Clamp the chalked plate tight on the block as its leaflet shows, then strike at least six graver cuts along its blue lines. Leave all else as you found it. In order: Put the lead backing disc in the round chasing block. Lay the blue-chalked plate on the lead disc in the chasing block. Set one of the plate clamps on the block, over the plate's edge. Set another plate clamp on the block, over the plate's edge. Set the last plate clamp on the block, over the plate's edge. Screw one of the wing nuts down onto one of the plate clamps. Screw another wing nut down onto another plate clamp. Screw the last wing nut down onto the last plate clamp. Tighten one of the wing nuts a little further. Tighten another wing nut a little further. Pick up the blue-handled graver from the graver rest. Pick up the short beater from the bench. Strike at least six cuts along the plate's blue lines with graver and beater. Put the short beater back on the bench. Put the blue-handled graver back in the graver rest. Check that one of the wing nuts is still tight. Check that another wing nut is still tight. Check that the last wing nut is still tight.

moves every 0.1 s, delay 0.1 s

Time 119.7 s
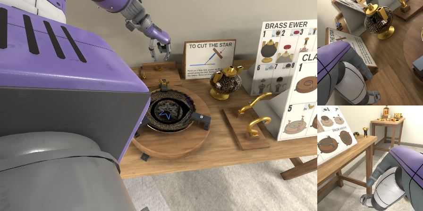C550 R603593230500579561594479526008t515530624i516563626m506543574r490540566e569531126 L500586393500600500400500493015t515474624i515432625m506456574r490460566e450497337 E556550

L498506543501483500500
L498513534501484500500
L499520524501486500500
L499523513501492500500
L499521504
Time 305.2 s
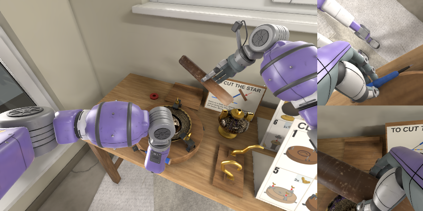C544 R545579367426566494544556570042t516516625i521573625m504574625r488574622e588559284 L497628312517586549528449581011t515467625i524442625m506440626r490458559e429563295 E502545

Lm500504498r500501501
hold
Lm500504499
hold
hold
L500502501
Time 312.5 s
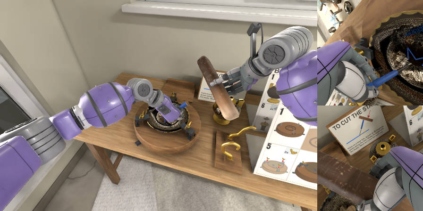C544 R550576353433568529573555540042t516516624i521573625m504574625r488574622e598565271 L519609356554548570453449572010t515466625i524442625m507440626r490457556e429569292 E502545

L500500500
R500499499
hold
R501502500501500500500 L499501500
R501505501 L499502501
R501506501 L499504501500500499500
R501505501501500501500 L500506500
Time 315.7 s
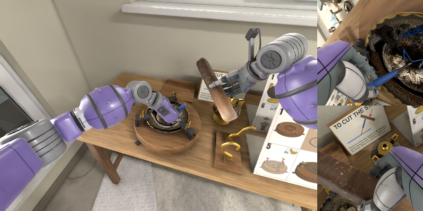C544 R550579354432567529572555542042t516516624i521573625m504574625r488574622e598566270 L518612357554547570452449572010t515466625i524442625m507441625r490457556e429571291 E502545

R502499499 L501500499
hold
hold
hold
R499499501 L499499500
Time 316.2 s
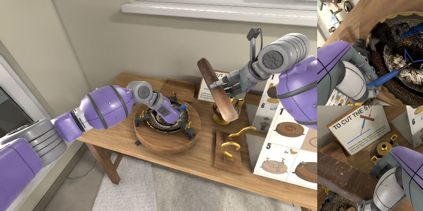C544 R551579354432567529572555542042t516516624i521573625m504574625r488574622e599566269 L518612357554547570452449572010t515466625i524442625m507441625r490457556e430571291 E502545

R497499501 L498499501
R497499501
R489508502
R451551510499500500500 Lt501480493i499508497m498513494
R424580514
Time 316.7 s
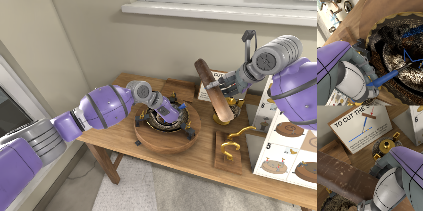C544 R546583355432567529572555542042t516516624i521573625m504574625r488574622e597567271 L518612357554547570452449572010t515466625i524442625m507441625r490457556e429571292 E502545

R482517502e491509502
R559435488e540468490
R566430486e540465489 Lt499479493i499507498m500511495
R526474492e514487495
Re503499500
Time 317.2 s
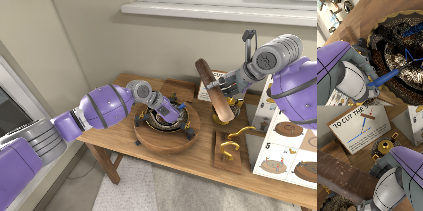C544 R549580354432567528572556542042t516516624i521574625m504574625r488574622e596567272 L518611357554547570452449572010t516466625i525442625m505441626r490457556e429570292 E502545

hold
hold
Lt498479492m500512494
hold
R499499501 L499501501
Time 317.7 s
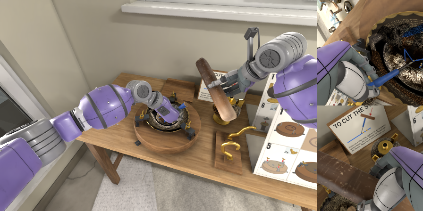C544 R550579354432567528572556542042t516516624i521574625m504574625r488574622e598566271 L518611357554547570452449572010t516466625i525442626m506440626r490457556e429570291 E502545

R499499501 L498501501
hold
hold
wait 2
R499499499501501500500
R499500499 L499498499
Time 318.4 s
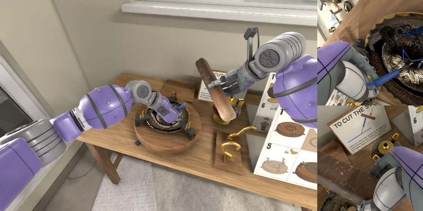C544 R549579354432567528572556542042t516516624i521574625m504574625r488574622e598566271 L518611357554547570452449572010t516466625i525442626m506440626r490457556e429570291 E502545

hold
R500499499 L499499500500500499500
Lt497480493
hold
hold
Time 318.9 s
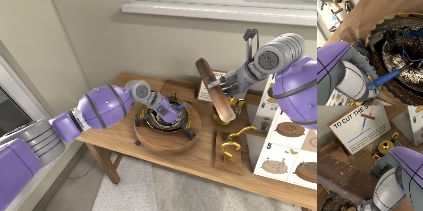C544 R549579354432567529572555541042t516516624i521574625m504574625r488574622e598566270 L517611357555547570452450572010t516466625i525442626m506440626r490457556e429571291 E502545

hold
hold
R499499500
hold
hold
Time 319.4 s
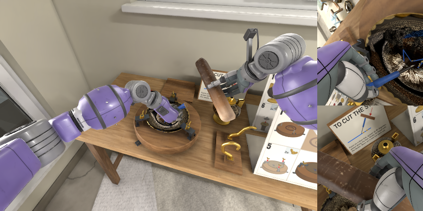C544 R549579354432567529572555541042t516516624i521574625m504574625r488574622e598566270 L517611357554547570452450572010t515466625i525442625m506440626r490457556e429571291 E502545

hold
R501500497500502501500 L500501498
R502501494500504502500 L500501497t500479492i498507497
R503502492500504502500 L499501497
R495510494500504502500
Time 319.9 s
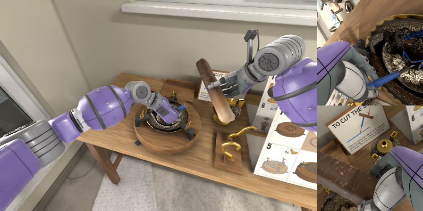C544 R549580353432566531573556539042t516516624i521574625m504574625r488574622e598567269 L517611356554547570452450572010t515466625i525443625m506440626r490457556e429571291 E502545

R453550508500503502500
R423577518
R479518504e488508503
R560436485e543467487
R567433482e543465485
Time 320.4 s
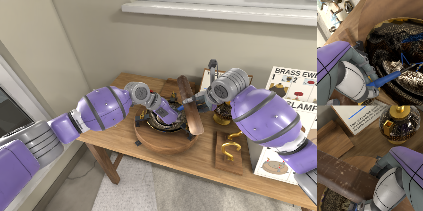C545 R534597354432565533573558536042t516516624i521574625m504574625r488574622e590576270 L517612356554547570452450572010t515466625i524442625m506440626r490457556e429571290 E502545

R529474490500499500500
L498501502500500500500
hold
L500499500
hold
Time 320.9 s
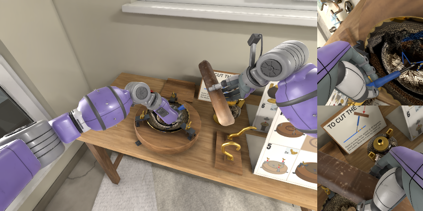C544 R550581351432565534573558537042t516516624i521574625m504574625r488574622e600568267 L517612356555547569452450572010t515466625i524442625m506440626r490457556e429571290 E502545

R502498498 L501499499
R502499499 L501499499
R502499499
L501499499
hold
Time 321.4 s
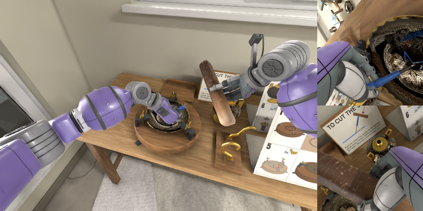C544 R551581351432565534573558537042t516516624i521574625m504574625r488574622e600568266 L518612356555547570452449572010t515466625i524442625m506440626r490457556e429571291 E502545

L500499500
R499499500
R496498502500499499500 L497499501499500499500
R493496505500498498500 L495498502499499499500
R492496506499497497500 L495499503499499499500
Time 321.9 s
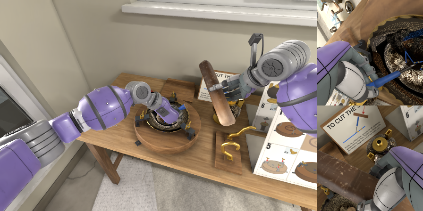C544 R550580351432565534573557537042t516516624i521574625m504574625r488574622e599568267 L517611356555547569452450572010t515466625i524442625m506440626r490457556e429571291 E502545

R493496505 L496500502499499499500
R496497503500499499500
hold
hold
Lt501479493m499514493
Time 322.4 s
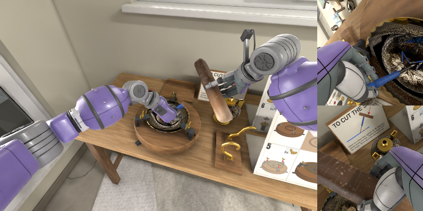C544 R547579353433567531574555539042t516516624i521574625m504574625r488574622e597567271 L516611357554547569450452572010t515466625i524442625m506440626r490457556e428571290 E502545

hold
hold
R499499500 L499500500
R498500501 L498501501
hold
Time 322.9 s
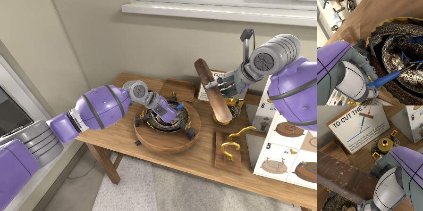C544 R547579353433567531574555539042t516516624i521574625m504574625r488574622e597567271 L516611357554547569450451572010t515466625i524442625m506440626r490457556e428571290 E502545

hold
hold
R500497500500499500500 L501499499
R500497500500499499500 L502498499
R501497500500499499500
R493506502
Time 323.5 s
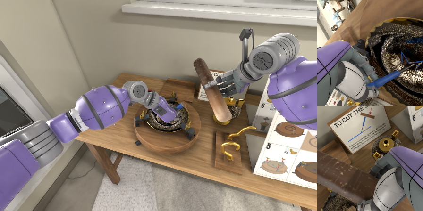C544 R547579354433568530573555540042t516516624i521574625m504574625r488574622e596567272 L516611357554547569450451572010t515466625i524442625m506440626r490457556e428571290 E502545

R454549511
R425580515
R481517502e491508503
R558434488e541468492
R565430485501500500500e541466490
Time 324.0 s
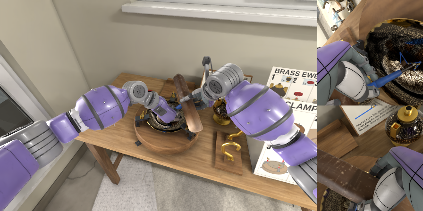C544 R531596356433568529573555540042t516517624i521574625m504574625r488574622e587575274 L516611357554547569450452572010t515467625i524443625m506440625r490457556e429571290 E502545

R525475491
hold
R497498502
hold
hold
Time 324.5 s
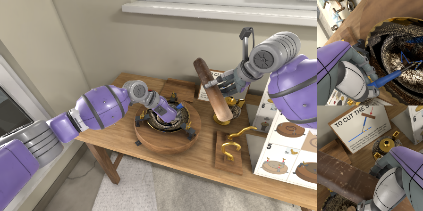C544 R547579353433568530573555540042t516517624i521574625m504574625r488574622e597566271 L516611357554547569450452572010t516466625i524443625m506440625r490457556e428571290 E502545

R502498499 L501499499
R502498499 L501499499t499478492m499512494
hold
hold
hold
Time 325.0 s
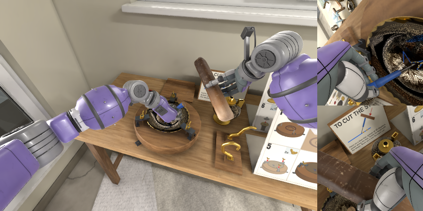C544 R547578353433568530573555540042t516517624i521574625m504574625r488574622e597566271 L516611357554547569450452572010t515466625i524443625m505440625r490457556e428571290 E502545

hold
R500489500 L500494500
R501478499 L500488500
R502467499503496500500 L500481500500499500500
R504462497505492501500 L500478499500497500500
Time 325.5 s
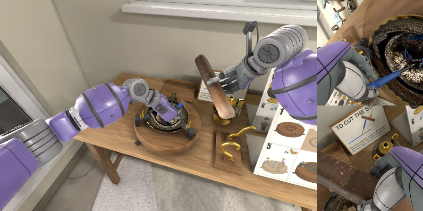C544 R548574353433568530573555540042t516517624i521574625m504574625r488574622e597564273 L516608357554547570450451572010t515466625i524443625m505440625r490457556e427570291 E502545

R512459489507489502500 L499475498501495500500
R520461481509487502500 L498472498501493500500
R528469473510487502500 L496468497501491500500
R533478468510486502500 L494466496501490500500
R535483466509486502500e532491451 L490466495501489500500
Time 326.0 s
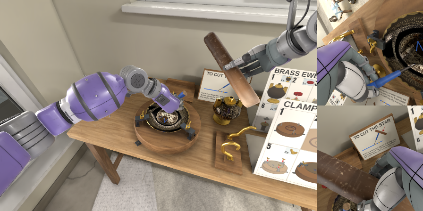C544 R555554346426562525562549561042t516517624i521574625m504574625r488574622e606558266 L515594356546546575443451565010t515466625i524443625m505440625r490457556e424565292 E502545

R535483467509486502500 L488467494501489500500
R535483467509486502500 L487469494502489500500
R535483467509486502500e514497457 L487471495502489500500e489486501
R532484469509487502500e505507470 L489474496501491500500
R529485472508489502500 L489477496500493500500
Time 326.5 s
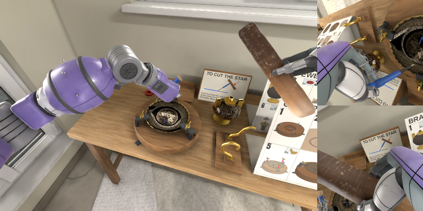C544 R574545327418556515541538583042t516516624i521574625m504574625r488574622e619555241 L508576354530544585431449551010t515466625i524443625m505440625r490457556e417558293 E502545

R523489478504493501500 L491481497500495500500
R518491483502496500500 L492484498501496500500t498478492
R510496491 L496492498
hold
R501499500 L500500500
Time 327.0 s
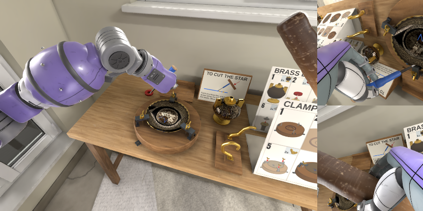C544 R585540316416554510530531590042t516516624i521574625m504574625r488574622e618559234 L504567352522543588426448544010t514466625i524443625m505440625r490457556e414554293 E502545

hold
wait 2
R499500500 L499500500
R498500501 L498501501
hold
hold
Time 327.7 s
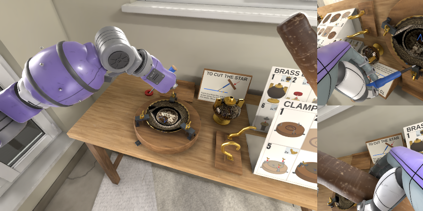C544 R584540316416554509530532590042t516516624i521574625m504574625r488574622e618558234 L503567352522543588427448544010t514466625i524443625m505440625r490457556e414554293 E502545

R500499500
hold
E497500
E480496
E450490
E416483
E388477
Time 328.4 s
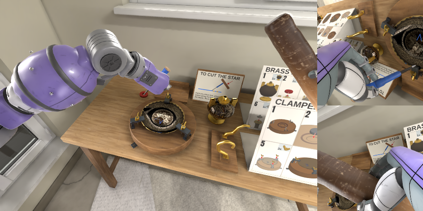C544 R578540322416554503524532592042t516516624i521574625m504574625r488574622e618559243 L494568352516543589424448538010t514466625i524443625m505440625r490457556e409554286 E498544

E374474
E377475
Lt500478492m501513494 E396479
E429486
hold
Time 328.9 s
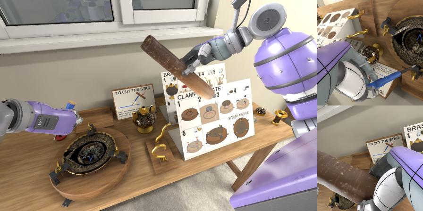C536 R509543350429554454466532589042t516516624i521574625m504574625r488574622e587561308 L423570326461543581415448487010t514466625i524443625m506440625r490457556e393557223 E463537

hold
hold
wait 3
Lt501478492
hold
B499498501
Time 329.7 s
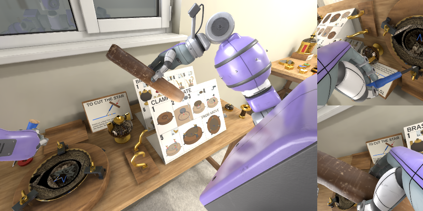C535 R492544350436554445455532583042t516516624i521574625m504574625r488574622e576562319 L411571314451543576418448476010t514466625i524443625m507440625r490457556e394558208 E455535

B498496503
R501499500 B497494504
B496492505
Lt502478492i498506498 B495490506
B494488507
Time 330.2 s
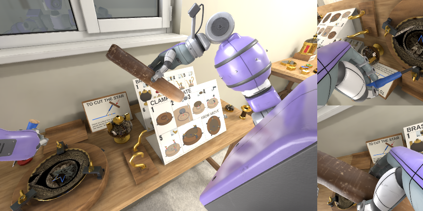C535 R492543350436554445455532583042t516516624i521574625m504574625r488574622e576562319 L411571314451543576418448476010t514466625i524443625m507440625r490457556e394558208 E455535

B493486509
B492484510
B492483511
B491481512
B490480513
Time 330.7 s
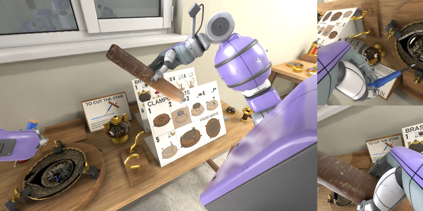C535 R492543350436554445455532583042t516516624i521574625m504574625r488574622e575562319 L411571314451543576418448476010t514466625i523442625m507440625r490457556e393558209 E455535

B489478514
B488476515
B487474516
B486473517
B486471518
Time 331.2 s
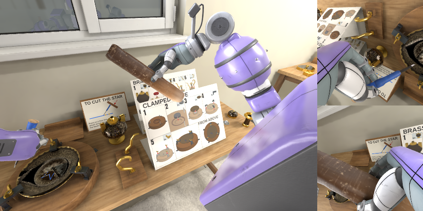C535 R492543350436554445455532583042t516516624i521574625m504574625r488574622e575562318 L411571314451543576418448476010t514466625i523442625m507440625r490457556e393558209 E455535

B486470519
B485468520
Lt503478492 B484468521
B483466522
B483465522
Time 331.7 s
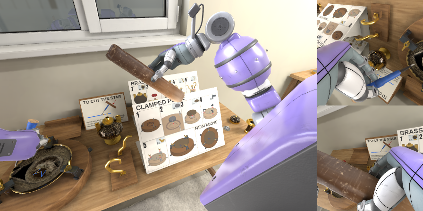C535 R492543350436554445455532583042t516516624i521574625m504574625r488574622e575562318 L411571314451543576418448476010t515466625i523442625m507441625r490457556e392558209 E455535

B483465522
B482463523
B481462524
B481461524
B481461525
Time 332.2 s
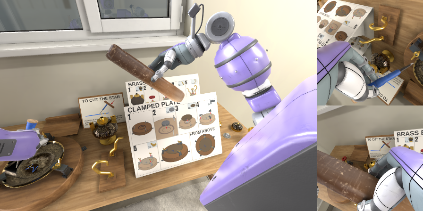C535 R492543350436554445455532583042t516516624i521574625m504574625r488574622e575562318 L411571314451543576418448476010t515466625i523442625m507441625r490457556e392558209 E455535

B481461525
B481459526
B480458526
B480459526
B480459526
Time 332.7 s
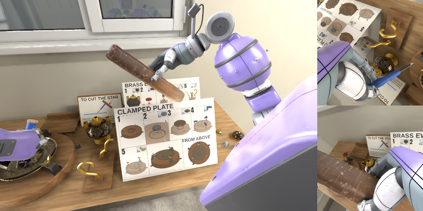C535 R492544350436554445455532583042t516516624i521574625m504574625r488574622e574562318 L411571314451543576418448476010t515466625i523442625m507441625r490457556e392558209 E455535

B480459526
B480458526
B481459526
B480458526
B480458526
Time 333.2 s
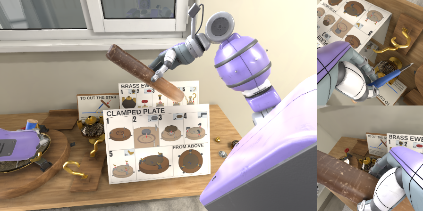C535 R492543350436554445455532583042t516516624i521574625m504574625r488574622e574562318 L411571314451543576418448476010t515466625i523442625m507441625r490457556e392558209 E455535

B480459526
B480460526
B481461525
B481460525
B481461524
